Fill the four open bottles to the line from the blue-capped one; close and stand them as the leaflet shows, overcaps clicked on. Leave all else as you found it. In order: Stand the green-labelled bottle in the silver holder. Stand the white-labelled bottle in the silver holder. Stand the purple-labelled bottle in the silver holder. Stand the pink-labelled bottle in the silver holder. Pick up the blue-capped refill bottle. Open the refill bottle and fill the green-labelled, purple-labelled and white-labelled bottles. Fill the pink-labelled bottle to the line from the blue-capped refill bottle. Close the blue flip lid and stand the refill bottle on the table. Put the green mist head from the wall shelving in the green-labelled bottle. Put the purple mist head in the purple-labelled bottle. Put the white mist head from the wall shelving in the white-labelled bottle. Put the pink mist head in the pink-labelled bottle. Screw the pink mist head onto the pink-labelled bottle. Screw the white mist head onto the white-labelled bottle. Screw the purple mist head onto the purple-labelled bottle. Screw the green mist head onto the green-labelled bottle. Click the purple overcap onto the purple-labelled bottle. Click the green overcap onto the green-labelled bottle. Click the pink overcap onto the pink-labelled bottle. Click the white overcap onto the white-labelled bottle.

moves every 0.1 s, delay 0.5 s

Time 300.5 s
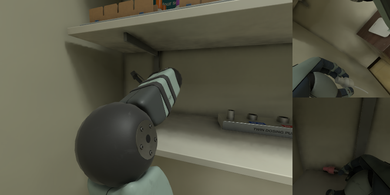C510 R491530393443569545554490584022t513515604i513563605m505536562r492534555e489518285 L442603250500600500474500403014t513475604i520447605m505450605r492464547e436527160 E430510

R503502502492493491500t500488500i500511500
R503503502493493491500t500489499i500511499
R501503502493494491500t500491499i500508499
R501501501
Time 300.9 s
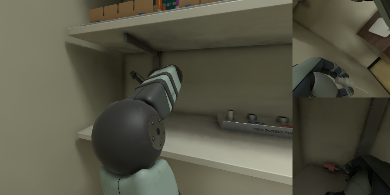C510 R491532394449579534546492588034t513508604i513572605m505536562r492534555e494517291 L442603250500600500474500403014t513475604i520447605m505450605r492464547e436527160 E430510

R501500499499499498500
hold
hold
hold
